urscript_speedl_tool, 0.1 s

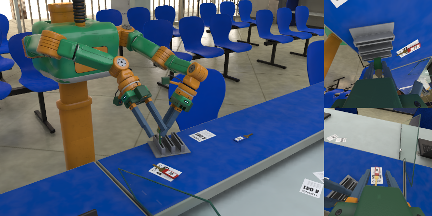R -11 437 839, 52 69 -50, -68 -1 -73, 44. L 6 499 951, -50 83 -26, 30 -11 -95, 23. Camera 1385, 0 40 92, 100 -1 0

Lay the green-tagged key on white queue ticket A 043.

speedl(in_tool([0.000, 0.000, 0.000, 0.00, 0.00, 0.00]), a=5) # right
rq_move(115) # right
speedl(in_tool([-0.029, 0.005, -0.070, -0.02, -0.01, 0.10]), a=5) # left
rq_move(206) # left
